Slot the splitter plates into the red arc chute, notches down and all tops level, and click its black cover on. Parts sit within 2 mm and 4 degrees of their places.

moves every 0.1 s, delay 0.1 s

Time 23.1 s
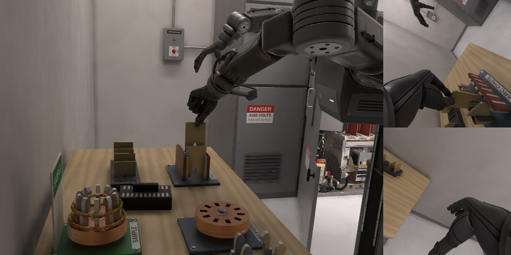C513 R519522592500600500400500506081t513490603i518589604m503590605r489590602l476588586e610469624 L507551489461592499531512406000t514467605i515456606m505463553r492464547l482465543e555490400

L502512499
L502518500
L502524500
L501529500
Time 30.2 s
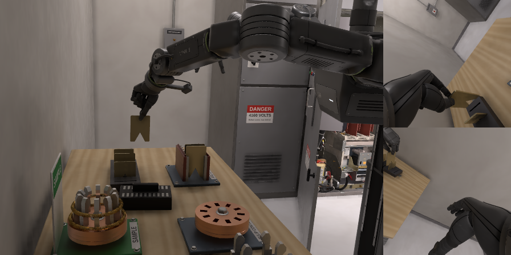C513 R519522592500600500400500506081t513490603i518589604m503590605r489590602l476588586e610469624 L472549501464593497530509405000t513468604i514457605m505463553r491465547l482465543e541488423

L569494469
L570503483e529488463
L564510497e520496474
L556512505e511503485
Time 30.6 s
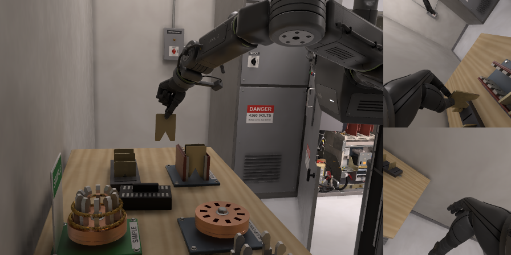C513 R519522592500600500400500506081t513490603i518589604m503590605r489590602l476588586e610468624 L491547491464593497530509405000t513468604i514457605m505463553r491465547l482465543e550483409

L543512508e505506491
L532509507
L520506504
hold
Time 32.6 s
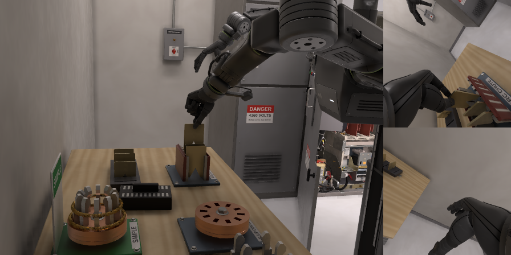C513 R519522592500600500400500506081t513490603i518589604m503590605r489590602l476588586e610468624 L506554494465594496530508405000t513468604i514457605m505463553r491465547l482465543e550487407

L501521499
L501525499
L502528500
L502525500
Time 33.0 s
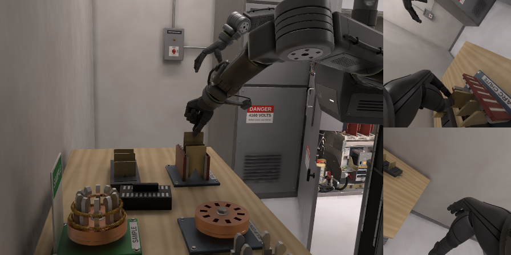C513 R519522592500600500400500506081t513490603i518589604m503590605r489590602l476588586e610468624 L506561494465594496530507405000t513468604i514457605m505463553r491465547l482465543e549492407

L502520500
L501512499
L501506499
hold
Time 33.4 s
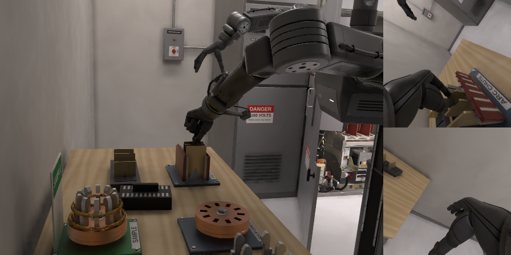C513 R519522592500600500400500506081t513490603i518589604m503590605r489590602l476588586e610468624 L506566494465594496530507405000t512468604i514457605m505463553r491465547l482465543e548497407

hold
hold
L501499500t501493498i501506498r500499500
L501499501t500498499i500502499
L501499502t500501500i500499500r500501500
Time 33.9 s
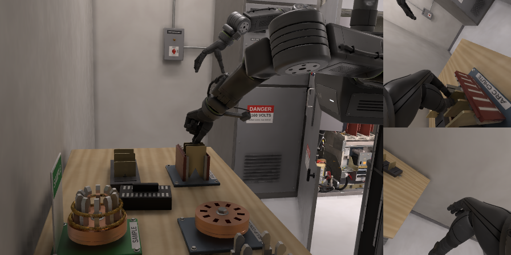C513 R519522592500600500400500506081t513490603i518589604m503590605r489590602l476588586e610468624 L506566494465594496530507405000t512468604i514457605m505463553r491464547l482465543e548497407

L501499502t500502500i500499500r500501500
L501499502t500502500i500498500
L500499502t500502500i499497500
L495494500t501505500i499492500m500500501r500500501l500500501
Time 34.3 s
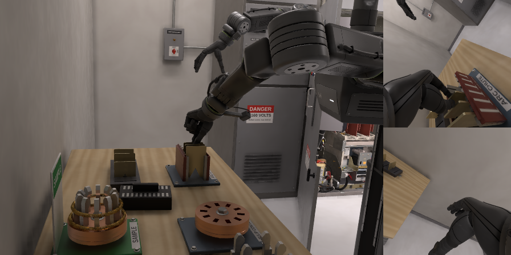C513 R519522592500600500400500506081t513490603i518589604m503590605r489590602l476588586e610468624 L506566494465594496530508405000t512472605i514455605m505463553r492465547l482465543e548497408

L488488498m500502503r500500503
L477482493t500504499m500501506r500499504l500502504e499477507
L466480489t500501500m500500504r500501505l500501503
L454487483t500498500m500500503l501502505e496482511
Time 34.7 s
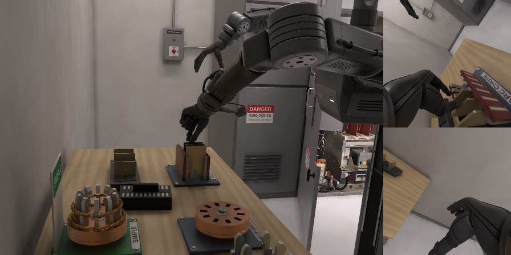C513 R519522592500600500400500506081t513490603i518589604m503590605r489590602l476588586e610468624 L500562493466594496530507405008t513476604i513448605m505464558r492465551l482466546e547492409

L444496478501500501500m500500502r500500502e493500510
L438506475t500498500m500500502r500500502l501501503e490514510
L437512474m500500502e488527510
L439516476501500501500m500500502r500500502l500500501e486535513
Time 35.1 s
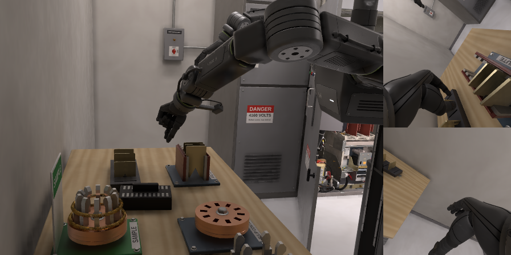C513 R519522592500600500400500506081t513490603i518589604m503590605r489590602l476588586e610468624 L483562488466594497530508405006t513474604i513448605m505464560r492466554l482468549e545493413

L443519478m500500502
L452521482m500500502r500500501
L461521486
L471518490
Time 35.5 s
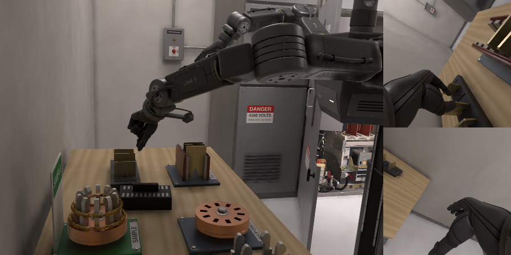C513 R519522592500600500400500506081t513490603i518589604m503590605r489590602l476588586e610469624 L466568483465594497530508405006t513474604i513448605m506464562r492466555l482467550e541505417

L480514493
L488509496
hold
hold
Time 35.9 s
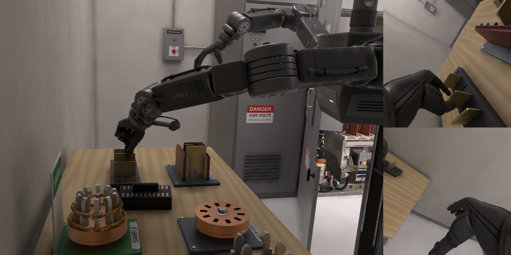C513 R519522592500600500400500506081t513490603i518589604m503590605r489590602l476588586e610469624 L460572481465594498530509405006t513474604i513448605m506464562r492466555l482467550e540510420

Lt500497500i500502500
Lt500495500i500505500
hold
Lt500495500i501505500
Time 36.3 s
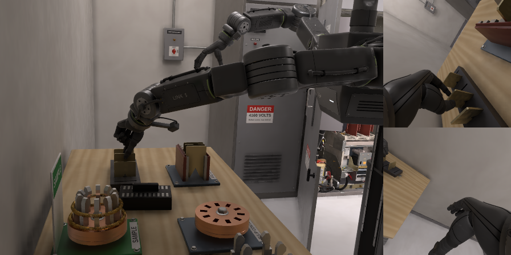C513 R519522592500600500400500506081t513490603i518589604m503590605r489590602l476588586e610469624 L460572481465594497530509405000t513470604i513451605m506464562r492466555l482467550e540511421

Lt500496500i501505500
Lt500496500i501505500
Lt500495500
Lt500496498i500504498
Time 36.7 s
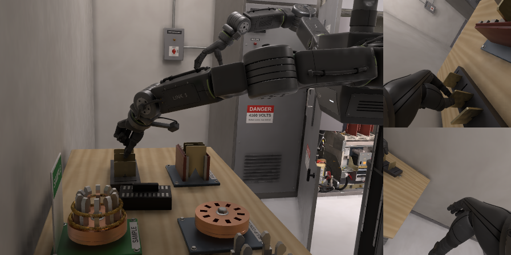C513 R519522592500600500400500506081t513490603i518589604m503590605r489590602l476588586e610469624 L460572481465594497530509405000t513467605i514454606m506464562r492466555l482467550e540511420

Lt501492497i501508497m500500498r500500498l500499498
Lt501491496i501510496m500500497l501500498
Lr500500497
Lt501491497m500500497l501500498
Lm500500497r500500498
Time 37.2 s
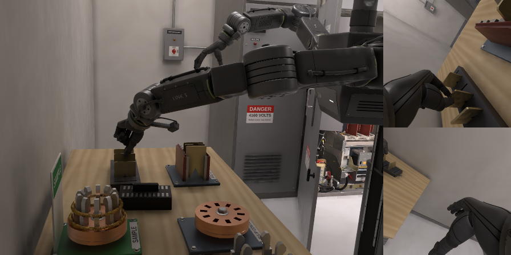C513 R519522592500600500400500506081t513490603i518589604m503590605r489590602l476588586e610469624 L460572481465594497530509405000t513466604i514455606m506464559r492466553l483467548e540511421

L501497499r500500498l500500498
L501489499
L502479500m500500497r500500498l500500498
Re498499500 L508465503e503477494
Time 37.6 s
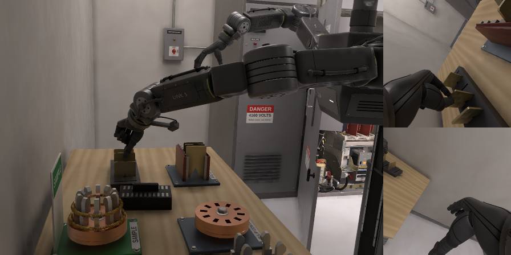C513 R519522592500600500400500506081t513490603i518589604m503590605r489590602l476588586e610469624 L460570481465594497530509405000t513466604i514455606m506464556r492466551l482467546e540510420

L516454507r500500498l500500498e506466490
L532451515e510456486
L548455523m500499499r500499498l500499499e514450485
L560460528e516448487
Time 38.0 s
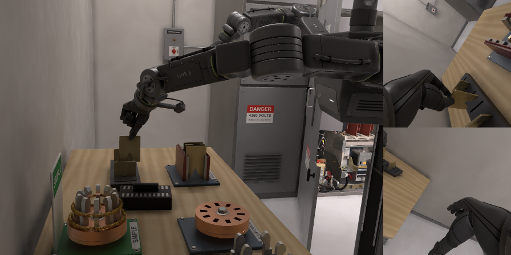C513 R519522592500600500400500506081t513490603i518589604m503590605r489590602l476588586e610469625 L467557485464593497530509405000t513466604i514455606m506464554r492466549l482467544e542498416

L567466531e517449491
L570477529e516458493
L571490527e514472492
L566502522m500499499r499499499l500499499e510488491
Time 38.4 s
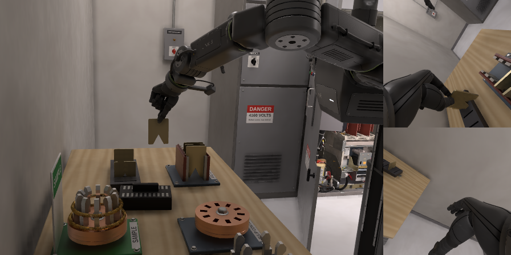C513 R519522592500600500400500506081t513490603i518589604m503590605r489590602l476588586e610469625 L487548493464593497530509405000t513466604i514455606m506463553r492466548l482466544e547484413

L558509517e506501491
L545511512e503507492
L534509509
L521506505
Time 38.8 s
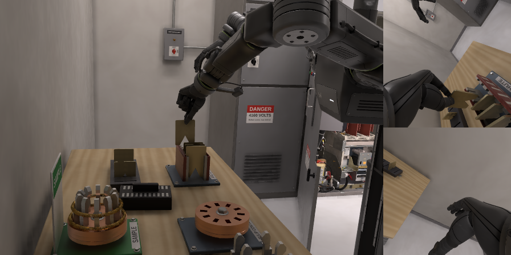C513 R519522592500600500400500506081t513490603i518589604m503590605r489590602l476588586e610469624 L502551497465594497530509405000t513466604i514455606m506462553r491465547l482465543e549485410

hold
hold
hold
hold
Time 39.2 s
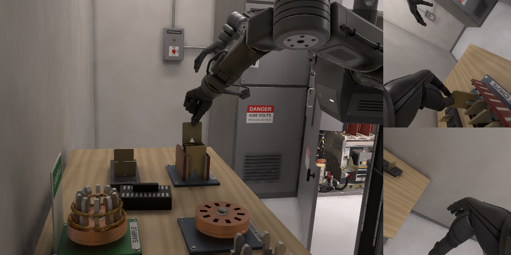C513 R519522592500600500400500506081t513490603i518589604m503590605r489590602l476588586e610469624 L505552497465594497530509405000t513466604i514455606m506462553r491465547l482465543e549486410

hold
L502501500502501501500
L503503500502502502500
L503504500
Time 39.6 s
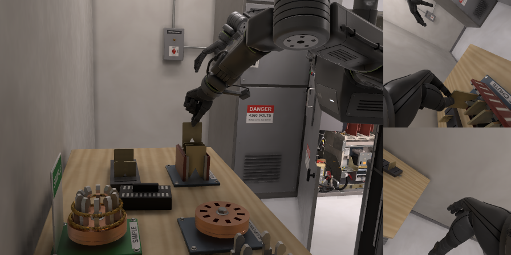C513 R519522592500600500400500506081t513490603i518589604m503590605r489590602l476588586e610469625 L505552497464593499529510405000t513466604i514455606m506462553r491465547l482465543e549486409

L502506499501502501500
L502507499
L501510499
L501515499
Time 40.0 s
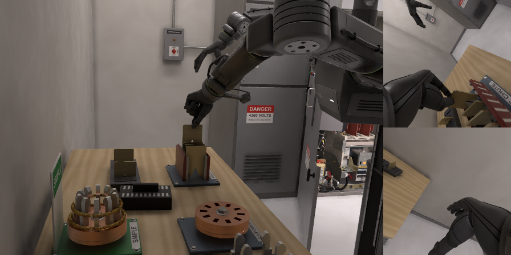C513 R519522592500600500400500506081t513490603i518589604m503590605r489590602l476588586e610469625 L505555498464593500527511404000t513466604i514455606m506462553r491465547l482465543e549489409

L501519499
L501523499
L502524499
L502522500
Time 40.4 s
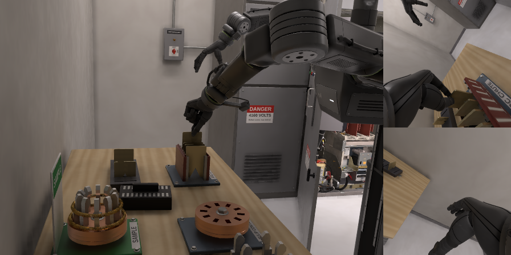C513 R519522592500600500400500506081t513490603i518589604m503590605r489590602l476588586e610469625 L505561497464593500527511404000t513466604i514455606m506462553r491465547l482465543e547494409

L502517500
L501511500
L501505499
hold
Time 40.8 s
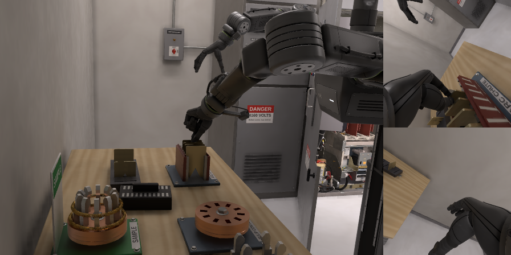C513 R519522592500600500400500506081t513490603i518589604m503590605r489590602l476588586e610469625 L505566498464593500527511404000t513466604i514455606m506462553r491465547l482465543e547498409

hold
hold
L501500500t501496499i501505499
L501500501t501500500i500501500
L500500502t500501500i500499500
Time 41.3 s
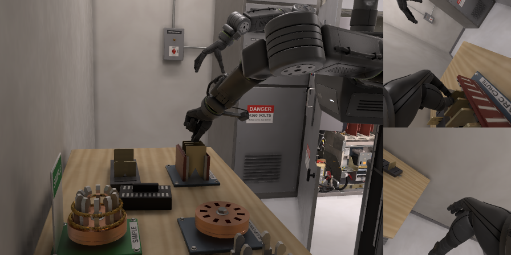C513 R519522592500600500400500506081t513490603i518589604m503590605r489590602l476588586e610469625 L505566498464593500527511404000t513467604i514455606m506462553r491465547l482465543e547498409

L500500502t500502500i500499500
Lt500502500i500497500
L499498501t500502500i499495500
L495493499t500505500i498487500m500501504r500500502l500501503
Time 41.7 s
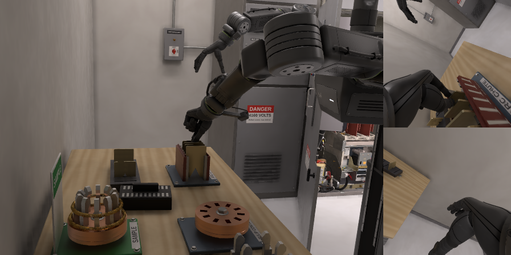C513 R519522592500600500400500506081t513490603i518589604m503590605r489590602l476588586e610469624 L505566498464593500527511404000t512470605i514456606m506462553r491465547l482465543e546498410

L488487498t501506499i499489499m500502506r500501503
L476482496t500504500i499494499m500502506r500501507l500502505e497475511
L464481495t500501500i500499499e494468519
L449489496500499500500m500501503l500500503e488476527
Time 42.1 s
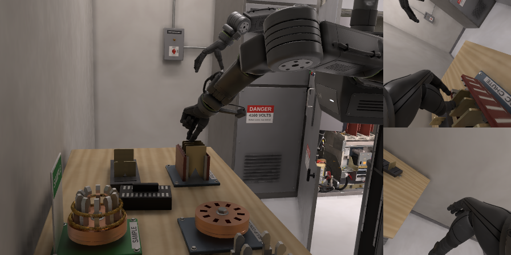C513 R519522592500600500400500506081t513490603i518589604m503590605r489590602l476588586e610469624 L501563498464593500527511404008t513475604i513446605m506464558r491466552l481467547e546492412

L439500498499498500500m500500502l501500501e482494532
L433510500499497500500r500500501l501500501e478512535
L431516501m500499502l501500501e477529534
L433519499499498500500r500500501
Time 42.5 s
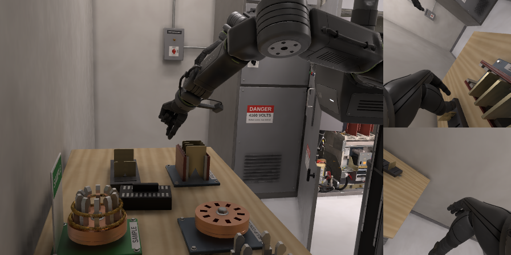C513 R519522592500600500400500506081t513490603i518589604m503590605r489590602l476588586e610469624 L483563498465594498529509405006t512474605i513447605m506464561r491466554l482467549e540492422

L438521496l500500501
L448523493500499500500
L459523491
L470520492
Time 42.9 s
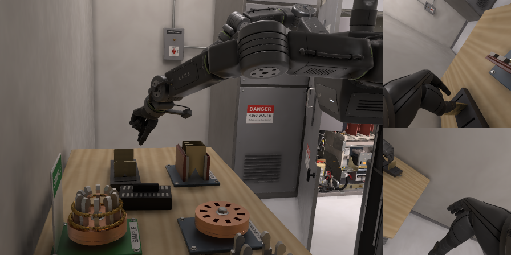C513 R519522592500600500400500506081t513490603i518589604m503590605r489590602l476588586e610469625 L464569498465594497530508405007t512474605i513447605m506464562r491466555l482467550e536506430

L479515493
L488510495
hold
hold
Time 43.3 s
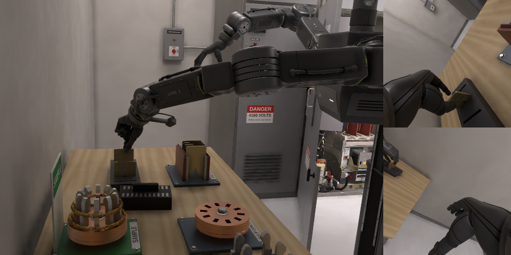C513 R519522592500600500400500506081t513490603i518589604m503590605r489590602l476588586e610469625 L457573497465594497530509405007t512474605i513447605m506464562r491466555l482467550e535513434

Lt500497500i500502500
Lt500494500i500504500
hold
Lt500495500i500505500
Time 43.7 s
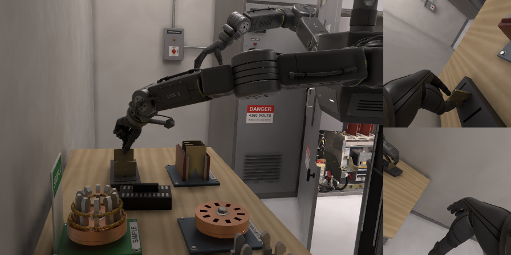C513 R519522592500600500400500506081t513490603i518589604m503590605r489590602l476588586e610469625 L457574497465594497530509405002t512471605i513449605m506464562r491466555l482467550e535513434

Lt500495500i500505500
Lt500495500i501505500
Lt500495500i501505500
Lt500497499i500503499
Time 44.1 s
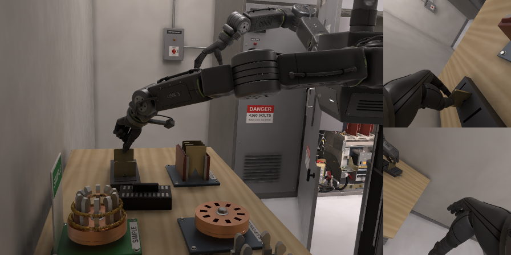C513 R519522592500600500400500506081t513490603i518589604m503590605r489590602l476588586e610469625 L457574497465594497530509405000t512467605i514453606m506464562r491466555l482467550e535513434

Lt501493497i501508497m500500499r500500499l501500499
Lt501491496i502510495m500500497r500500497l501500498
Lt501489496i501507497
Lt502485496i502509497m500500497l501500498
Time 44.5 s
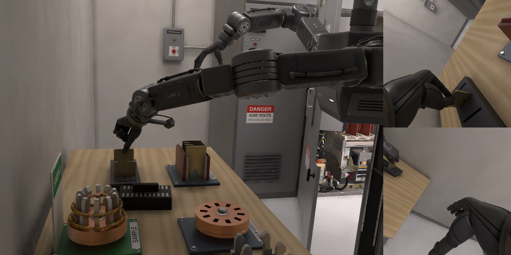C513 R519522592500600500400500506081t513490603i518589604m503590605r489590602l476588586e610469625 L457574497465594497530509405000t512467605i514456606m506463560r491466554l482467548e535513434

Lt501487496m500500497r500500498l501500498
Li502512496r500500498
hold
L501494499t501490496m500500497r500500498l500500498
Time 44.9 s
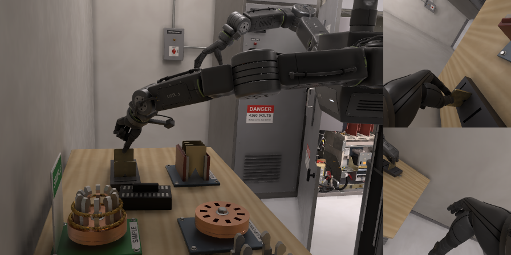C513 R519522592500600500400500506081t513490603i518589604m503590605r489590602l476588586e610469625 L457574497465594497530509405000t512464605i514454606m506463557r492466551l483467546e535513434

L501485499
L505472499e500482494
L512458500t502488496m500499498r500499498l500499498e503469487
L526452501e507458479
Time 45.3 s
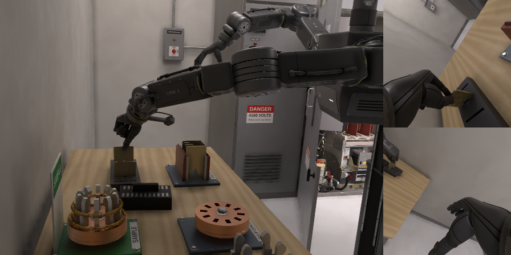C513 R519522592500600500400500506081t513490603i518589604m503590605r489590602l476588586e610469625 L457569497465594497530509405000t512465605i514455606m506463554r492466550l482467545e536508432

L545452502e514446471
L561458503
L572463503r500499499l500499500
L576472506
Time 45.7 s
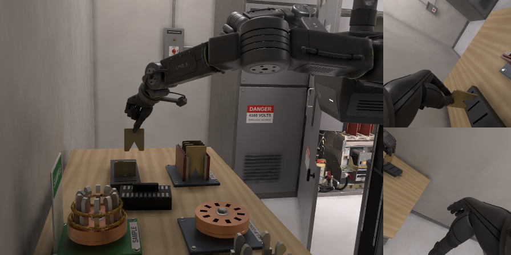C513 R519522592500600500400500506081t513490603i518589604m503590605r489590602l476588586e610469625 L469555497464593497530509405000t512465605i514455606m506462553r492465548l482466543e540491423

L577484509
L573497512
L565507512
L553511512
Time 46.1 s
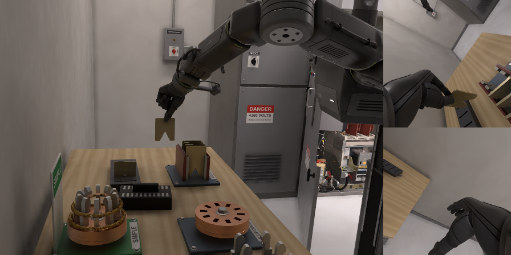C513 R519522592500600500400500506081t513490603i518589604m503590605r489590602l476588586e610469624 L491550499464593497531509405000t512465605i514455606m506462553r492464548l482465543e546483416

L540510509
L527507506
hold
hold
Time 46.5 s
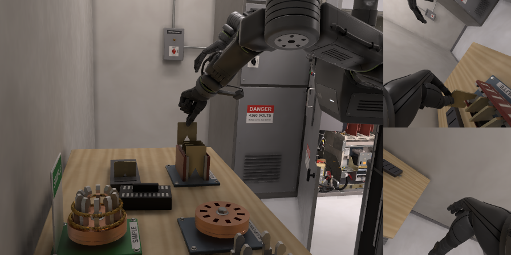C513 R519522592500600500400500506081t513490603i518589604m503590605r489590602l476588586e610469624 L503553501465594497531509405000t512465605i514455606m506462553r492464548l482465543e546486414

hold
L502500500
hold
hold
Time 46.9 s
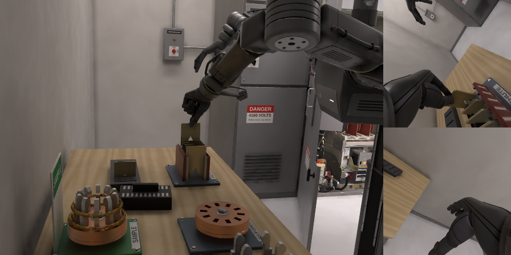C513 R519522592500600500400500506081t513490603i518589604m503590605r489590602l476588586e610469624 L504554501465594497530509405000t512465605i514455606m506462553r492464548l482465543e546487414

L502501499503500501500
L503502499505500503500
L503504499
L502505499
